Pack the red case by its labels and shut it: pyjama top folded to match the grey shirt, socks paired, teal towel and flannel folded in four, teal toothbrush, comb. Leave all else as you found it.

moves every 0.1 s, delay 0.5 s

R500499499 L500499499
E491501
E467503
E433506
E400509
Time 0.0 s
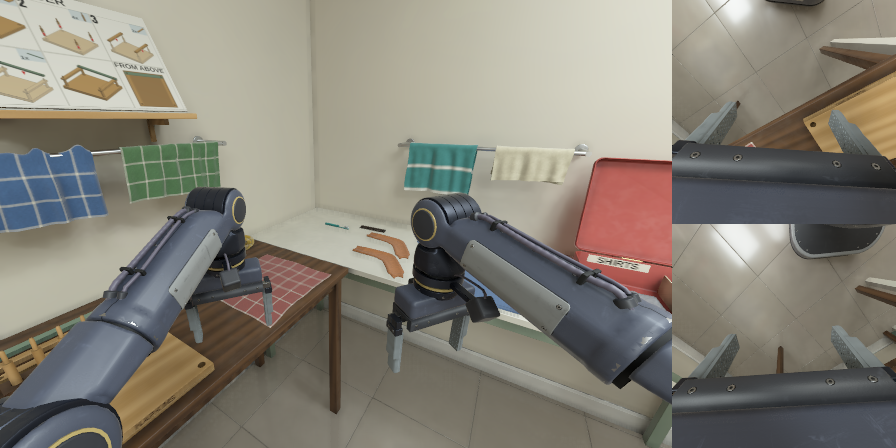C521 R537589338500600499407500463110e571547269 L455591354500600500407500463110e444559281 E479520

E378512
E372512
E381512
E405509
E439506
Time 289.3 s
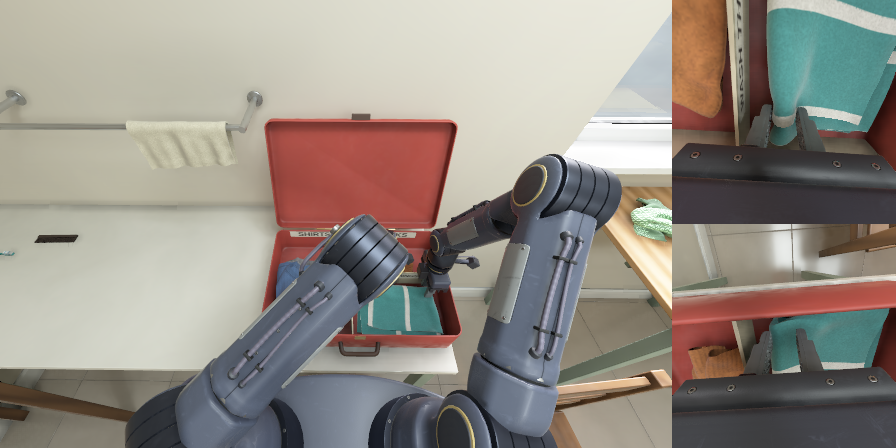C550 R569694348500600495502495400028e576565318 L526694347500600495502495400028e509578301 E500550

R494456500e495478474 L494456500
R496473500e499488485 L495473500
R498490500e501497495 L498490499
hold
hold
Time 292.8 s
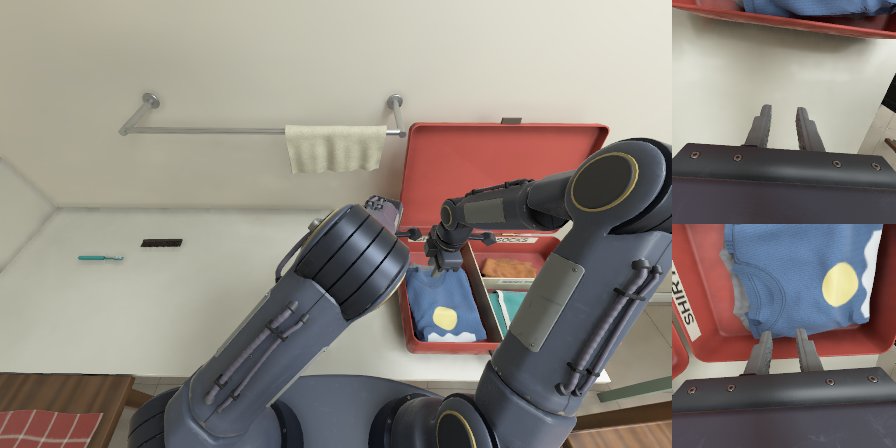C550 R567667349500600500502500400028e575548300 L525667349500600500502500400028e505561289 E500550

R488474502503500500500 L485477503505500500500
R488472502503500500504 L484475504505500500500
R487470503503500500500 L482473504506500500500
R486470504503500500500 L482472505506500500504
R485468505503500500500 L481471506506500500500
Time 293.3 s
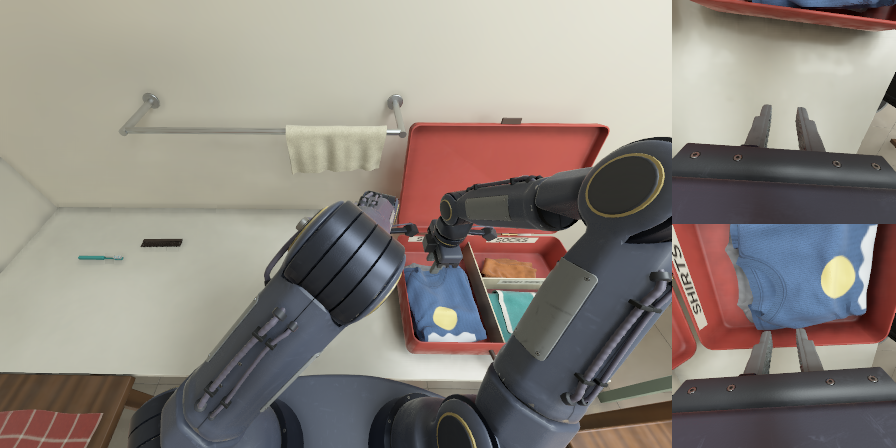C550 R564660350500600503501503400028e575545296 L521661349500600505502505400028e503557286 E500550

R484466506504500500500 L480470506507500500500
R484465507504500500500 L480468507507500501500
R483464508504500500504 L480467508507500501503
R483465508504501500500 L479466510508500500500
R483465509504500500506 L479466510508501500500
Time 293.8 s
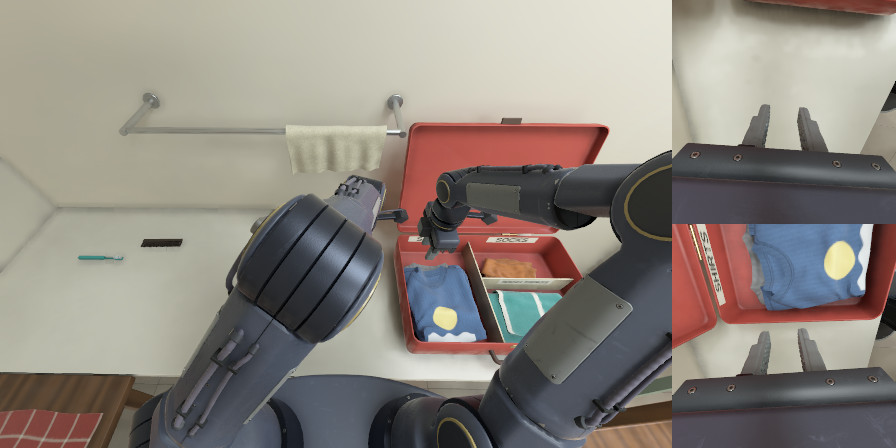C550 R558645352500600508502508400032e574540287 L512647352500599515502515401032e496548280 E500550

R482463510503500500500 L479465510507500500500
R481461512503500500505 L479464511508500500503
R481459514503500500500 L479461512508500500500
R481458515503500500500 L479459512507500501500
R480457517503500500500 L478457513507500501500
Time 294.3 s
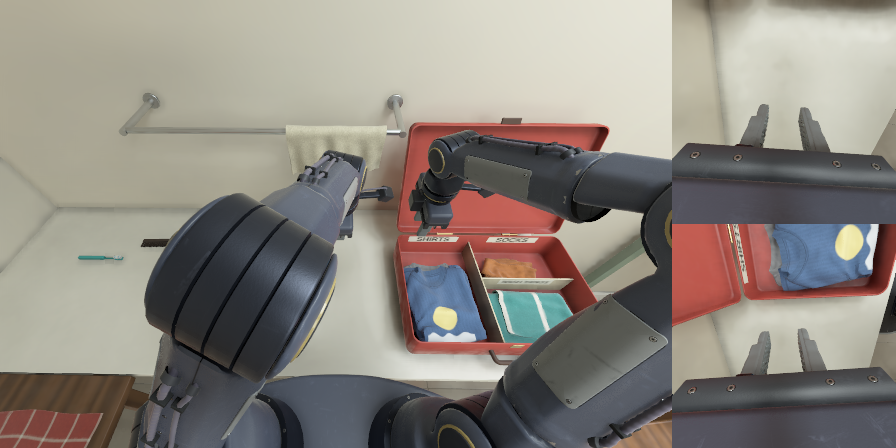C550 R549626356500599516501516401032e573536279 L502629357500596529501529404035e487540272 E500550

R481461518503500500503 L479459514507500500503
R481463521503500500500 L480460516508500500500
R483469521502500500500 L482465516507500500500
R486474522503500500500 L484470517507500500500
R487479523 L486476519507499500500
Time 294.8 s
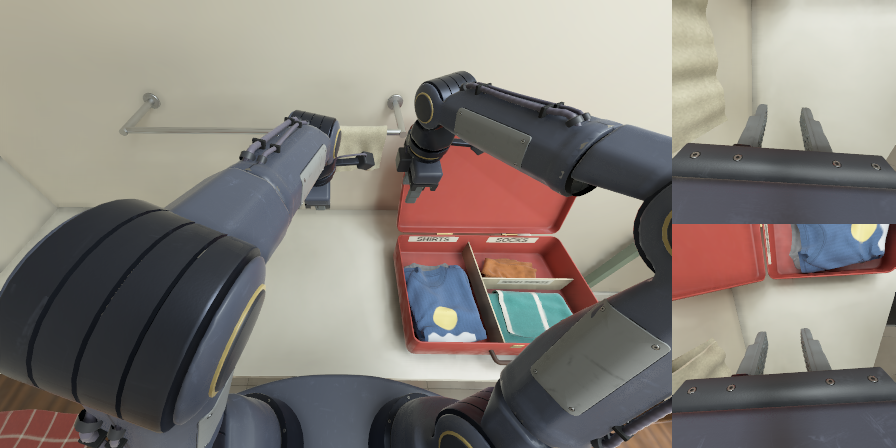C550 R540605364500598521501521402039e570536279 L491609364500591541501541409038e478535265 E500550

R489487522502500500500 L488484519506499500500
R491493522503500500503 L490491519505500500503
R493495524 L492494521505500500500
R493497525502500500500 L494496523505500500500
R495499525502500500500 L495498524504500500500
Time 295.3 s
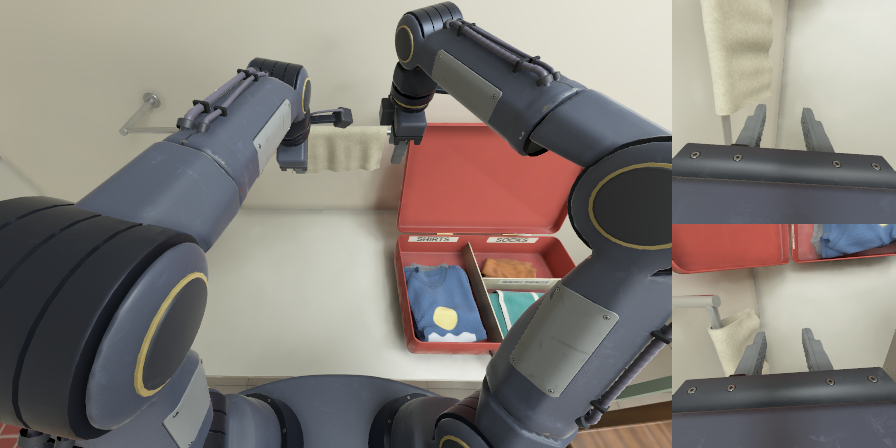C550 R531587376500597526501526403042e563538288 L481590373500585553501553415041e470532264 E500550

R496498524 L496498524504500500500
R496498523502500500500 L497498523504500500500
R496499520 L498499520503500500500
R498499511 L498499511502500500500
hold
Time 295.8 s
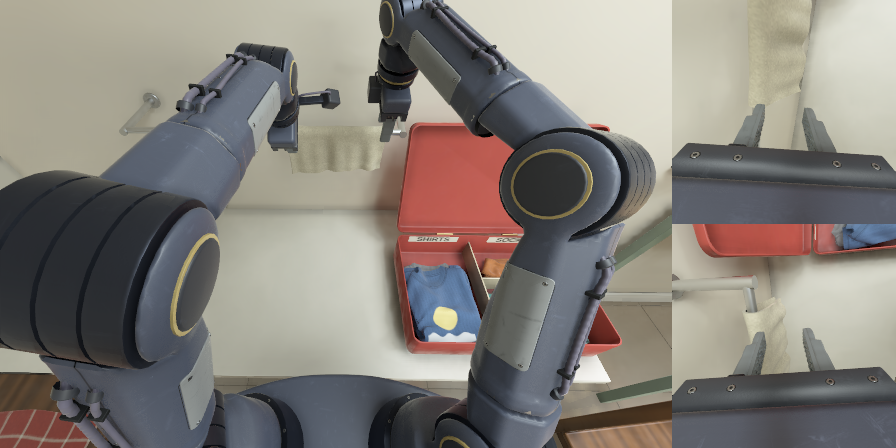C550 R526584389499596529501529404045e555543299 L476586385500580560501560420044e470534270 E500550

hold
hold
R500500499 L500500499
hold
R500500499
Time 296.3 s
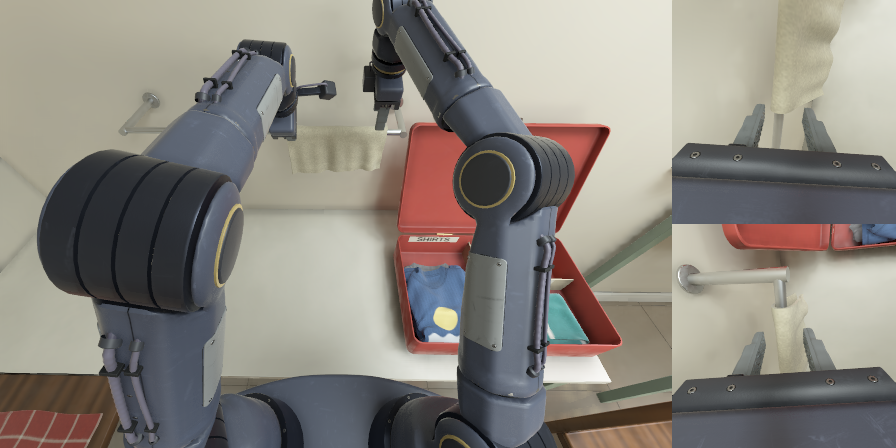C550 R525584399499595530501530405045e549551309 L475586395499577564501564423044e472536278 E500550

hold
R500499499 L500500499
L500500499
hold
hold
R500502500 L500501501
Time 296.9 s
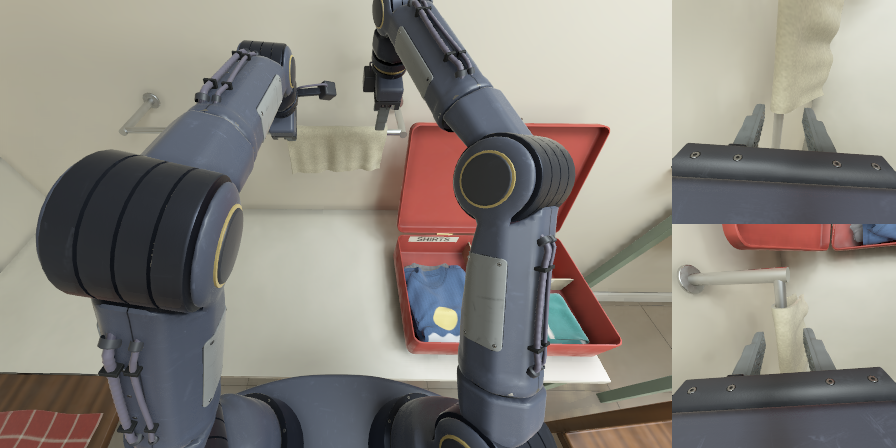C550 R525584399499595531501531405045e549551309 L475586395499577564501564423044e471536278 E500550

R501505503 L501503505
R501508505 L501506508
R501510505 L500508509
R501511504501500499500 L500508509501501501500
R500512504 L501509509
R500511503 L501509509
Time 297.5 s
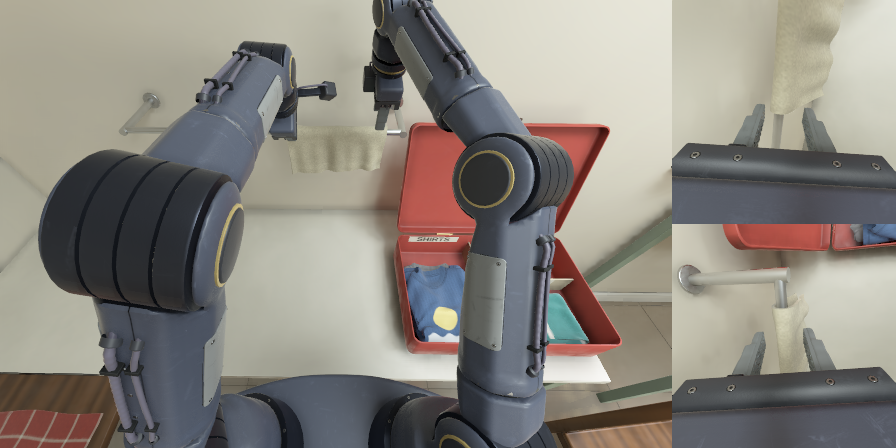C550 R525584399499595531501531405045e549551310 L475587395499577564501564423044e472536279 E500550

R500511503 L499509508500500499497
R500509502 L500508506
R499508501 L499506504
L500502502
hold
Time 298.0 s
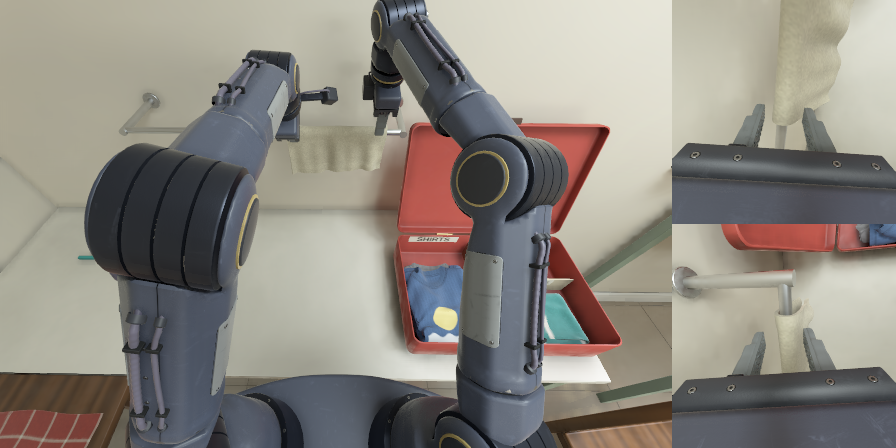C550 R525590402500595531501531405045e549552311 L476591400499576564500564424044e473539284 E500550

L500500498
hold
hold
hold
R500500499
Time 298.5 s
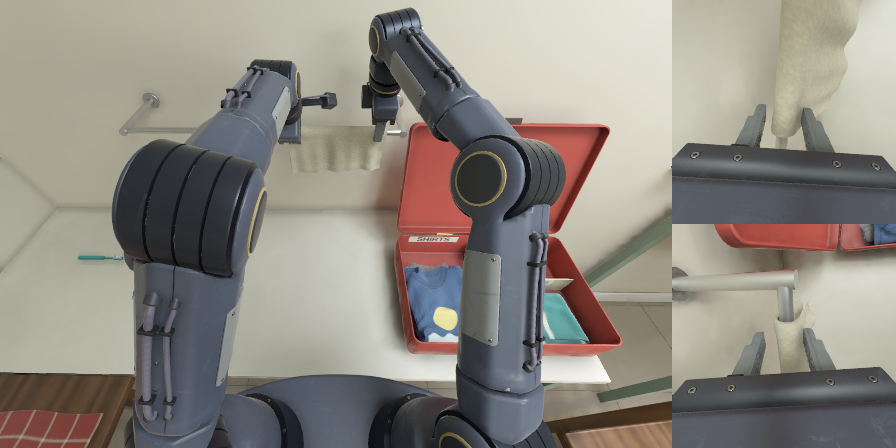C550 R525595404500595531501531405045e549553312 L475595404500577564501564424041e474541288 E500550

hold
L500498498
R500499498
hold
hold
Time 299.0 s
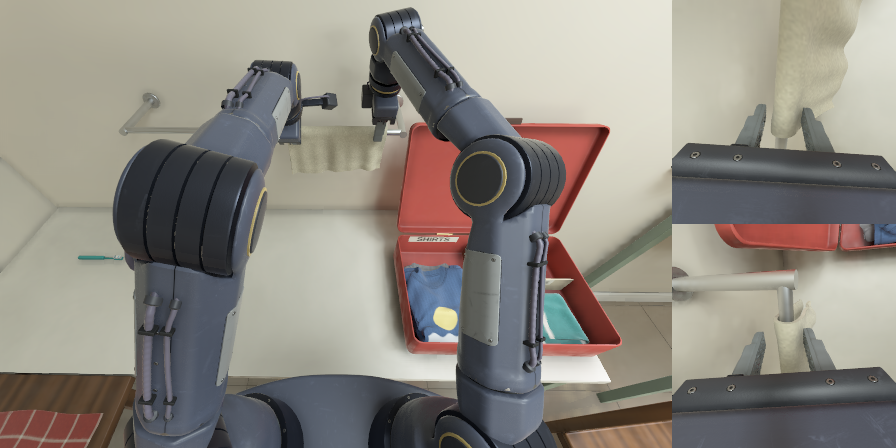C550 R525595404500595531501531405045e549553312 L476595404500577564501564423041e474541288 E500550

hold
hold
R500499499500500500497 L499499499500500500497
hold
hold
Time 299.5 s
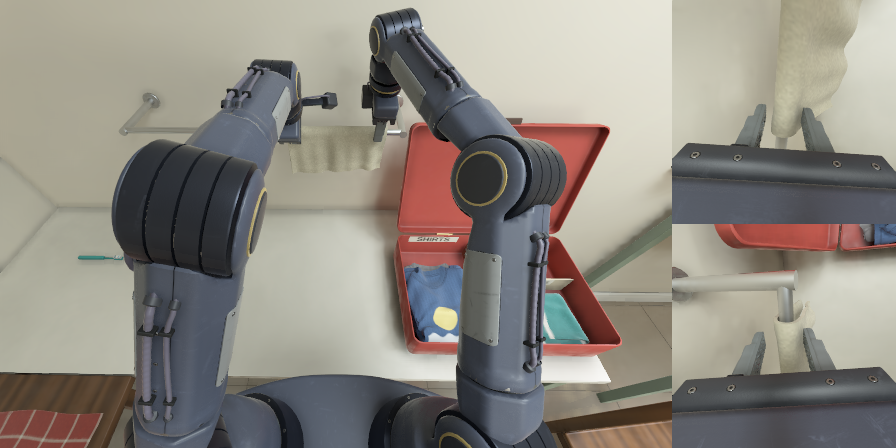C550 R525595404500595531501531405045e549553312 L476595404500577564501564423041e474541288 E500550

R500499498500500500497 L500499498500500500497
hold
R500499498500500500497 L500499499501500500497
hold
R500500499500500500497 L500499499500500500497
hold
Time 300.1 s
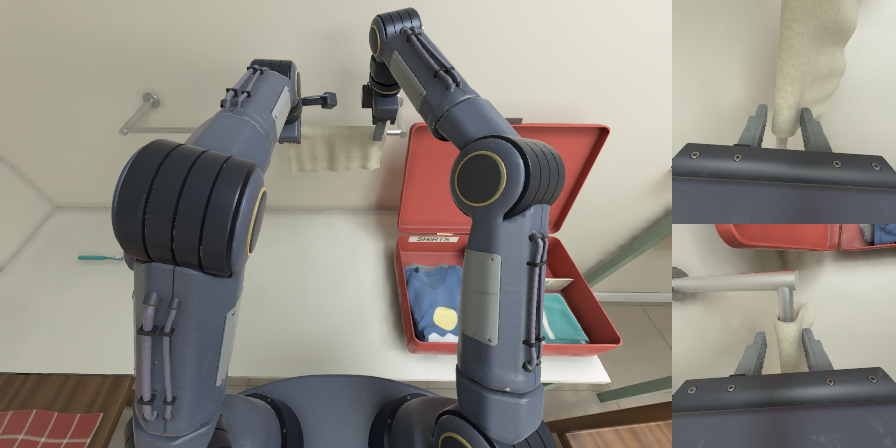C550 R525595404500595531501531405042e549553312 L475595404500577564501564423038e473541288 E500550

R500499499500500500497 L500499499500500500497
hold
R500499500501500500497 L500500499500500500497
hold
R500499500501500500497 L500499499500500500497
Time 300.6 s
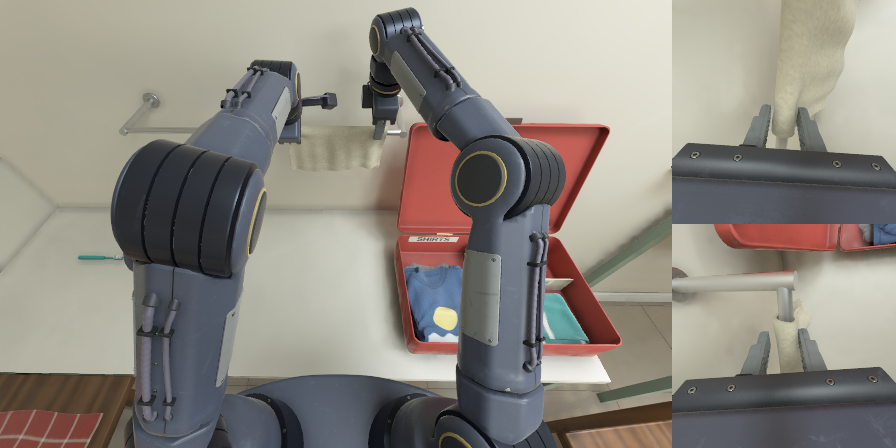C550 R525595404500595531501531405033e549553312 L475595404500576565501565424031e473541288 E500550

hold
R500498501501500500497 L500499499500500500497
hold
hold
hold
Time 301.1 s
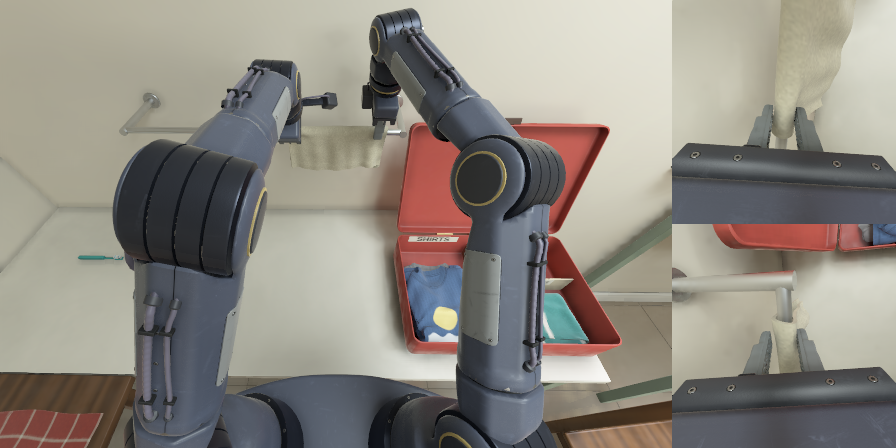C550 R525595404500595531501531405029e549553312 L476595404500576564501564424025e474541288 E500550

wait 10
R500498501
hold
hold
R500500501
R500501502
R500502502
R500503503
R500502503
R500502502
R500502502
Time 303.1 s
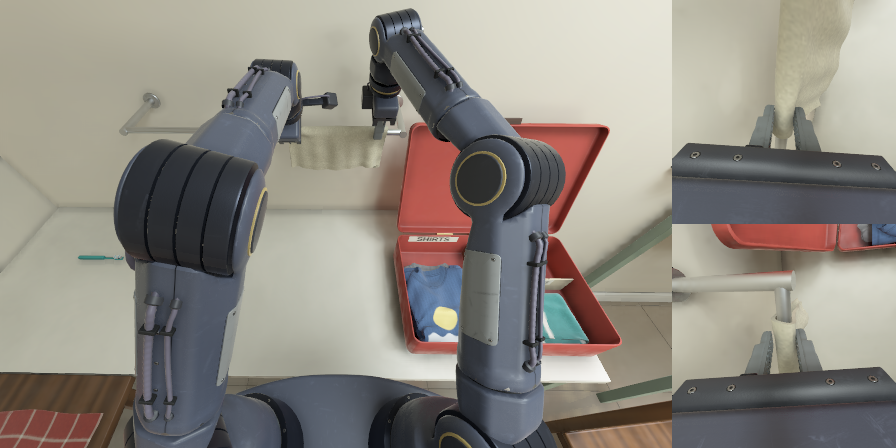C550 R525595404500595531501531405026e549553312 L476595404500577564500564423022e474541288 E500550

R500502502
hold
R501500501
hold
R501500499
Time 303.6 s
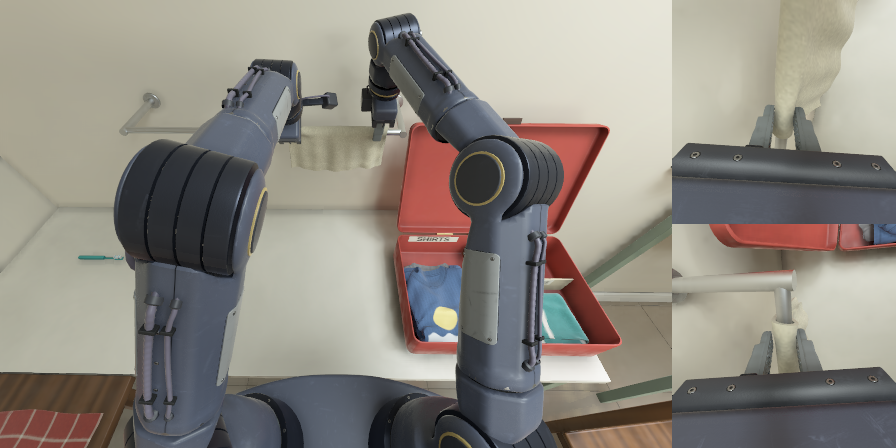C550 R525597404500595531501531405026e549554313 L476595404500577564500564423022e474541288 E500550

hold
R500500498500500500497
hold
hold
R500499499501500500500
R500499499501500500497
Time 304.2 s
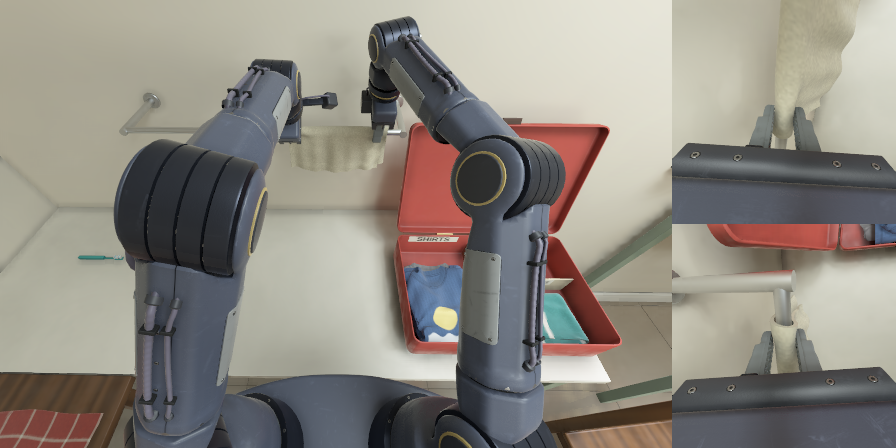C550 R525598404500595531501531405025e550554313 L476595404500577564500564423022e474541288 E500550

hold
hold
hold
hold
R500498498
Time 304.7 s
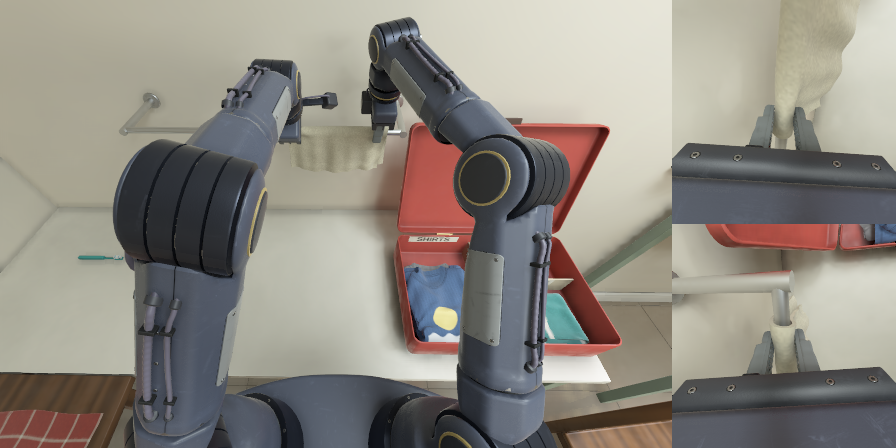C550 R525598404500595531501531405022e550553312 L476595404500577564500564423022e474541288 E500550

R500496498
R500495497
R500494497
R500494497
R500494497
R500495497 L500498499
R500496498 L500497498
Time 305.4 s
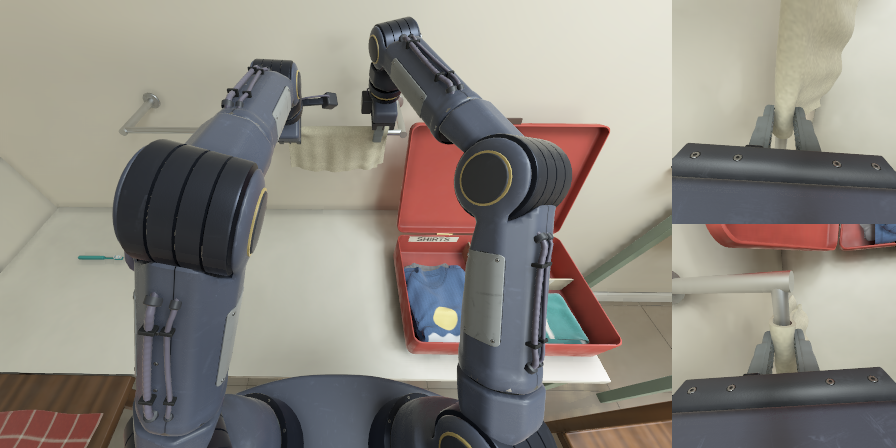C550 R525597404500595531501531405022e550553312 L476595404500577564500564423022e474541288 E500550

R500496498
L499496497
R500497498 L499496497
R500497498500500500497 L500496497
R500496498
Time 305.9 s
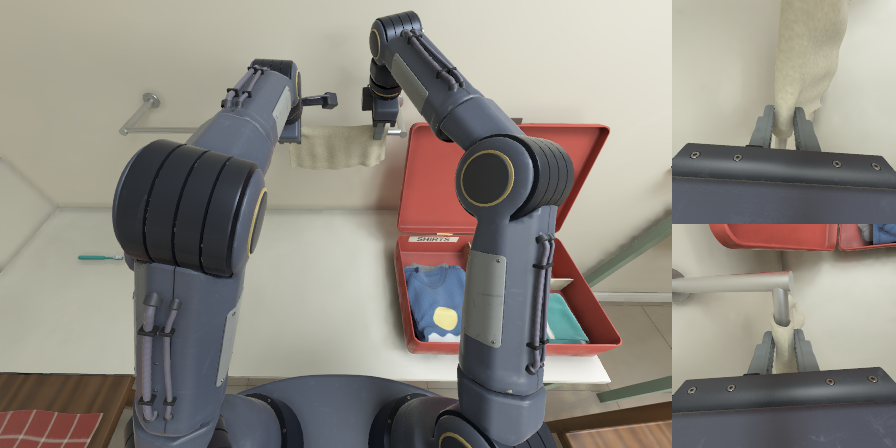C550 R525595403500595531501531405022e550552311 L476595404500577564500564423022e474541288 E500550

R499497498 L500496498
R499497498500500500497 L500496498501500500497
L500497497
R500498498500500500497 L499497498
R500498498 L499498498
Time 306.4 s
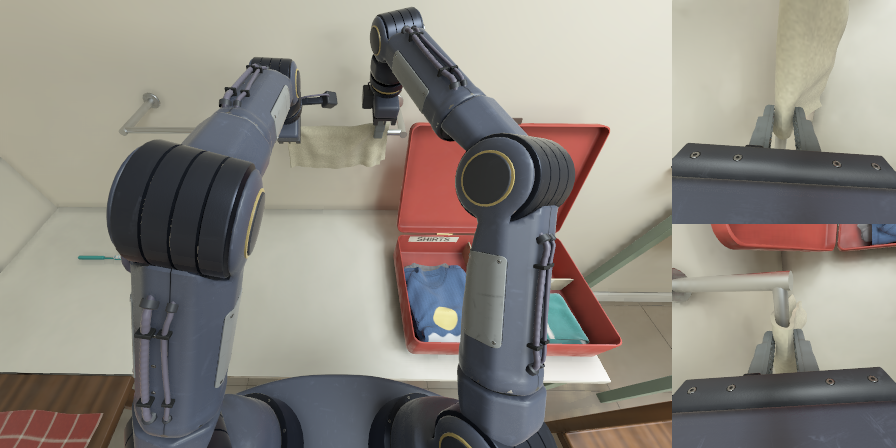C550 R525594403500595531501531405022e550552311 L475594403500577564500564423022e473540287 E500550

R500497498500500500497 L499498498500500500497
L500498498500500500497
R500498498500500500497 L500498497500500500497
R500497498 L500498497500500500497
R499497498500500500497 L500498497500500500497
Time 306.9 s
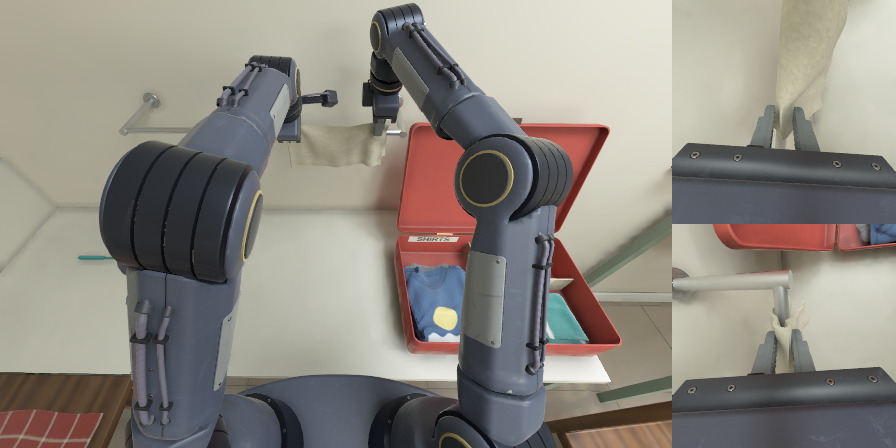C550 R525593402500595531501531405016e550552311 L476593402500576565500565424020e473540286 E500550

R499497498 L500497497500500500497
R500497498501500500497 L500498497500500500497
R500497498 L500498497
L500498498500500500497
hold
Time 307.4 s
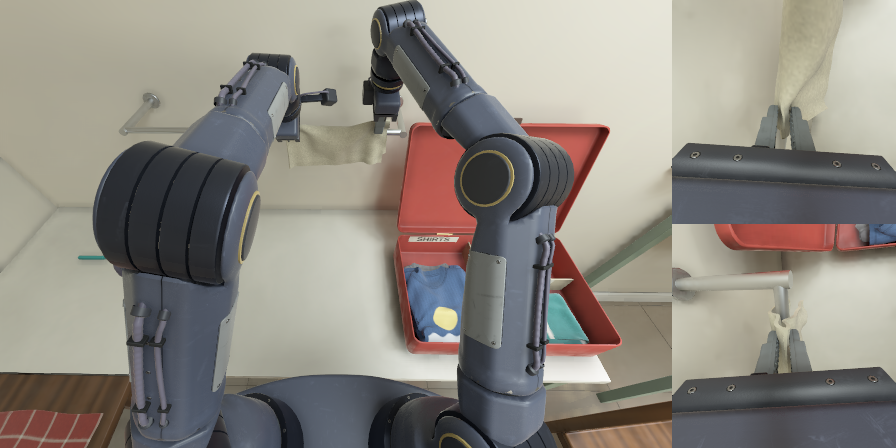C550 R525592402500595531501531405012e550552311 L475592401500577564500564423014e473539285 E500550

hold
hold
hold
hold
hold
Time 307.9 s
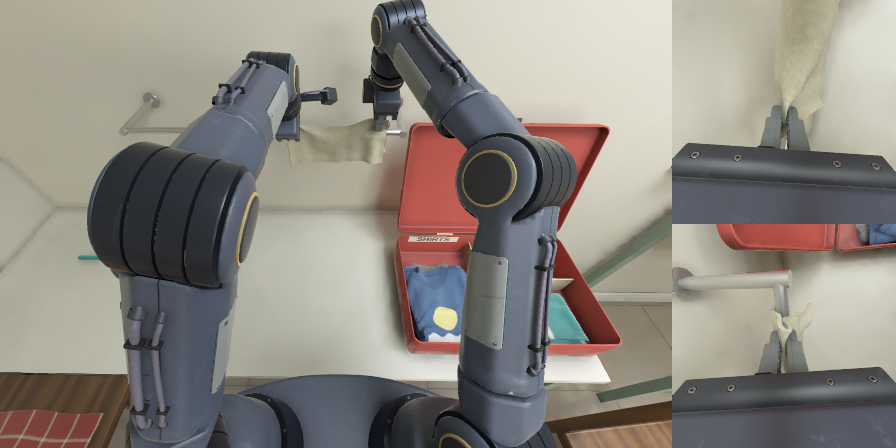C550 R525591402500595532501532405007e550551310 L475591401500576564500564424006e473539285 E500550

R500499499 L500499498
R500498498
L500498498
R500498498
L500498498
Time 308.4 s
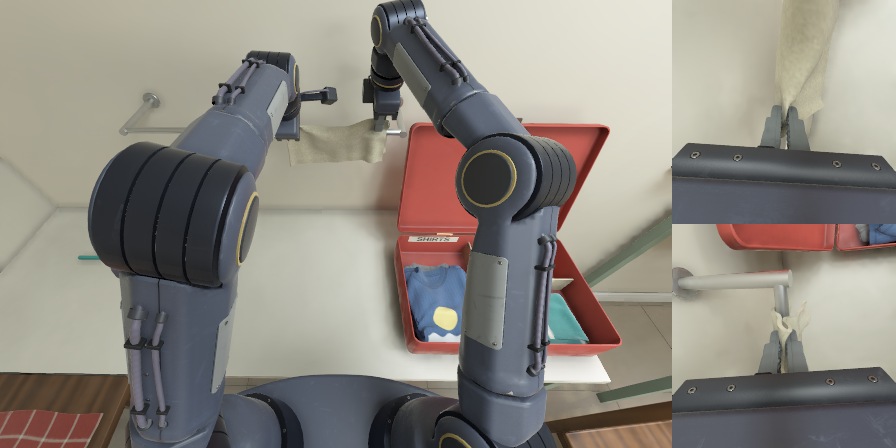C550 R525591402500595532501532405007e550551310 L475591401500577564500564423006e473539285 E500550

R500498499
hold
L499499498
hold
hold
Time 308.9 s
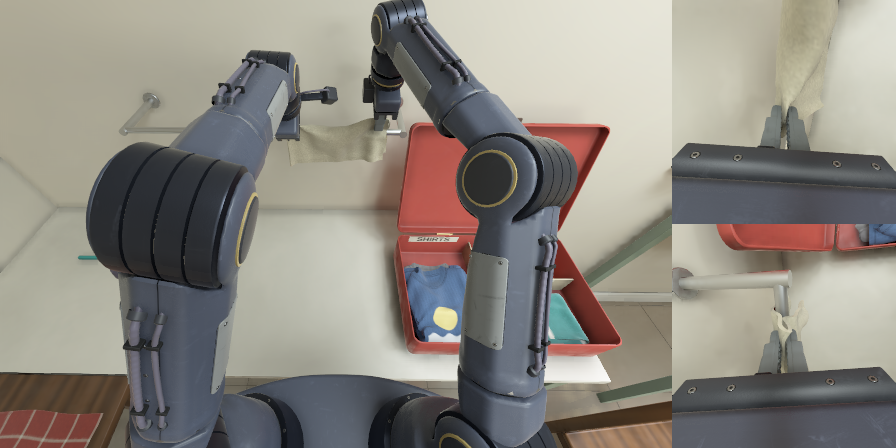C550 R525590401500595532501532405007e550551310 L476591400500577564500564423006e473539284 E500550

hold
hold
R500498498
hold
hold
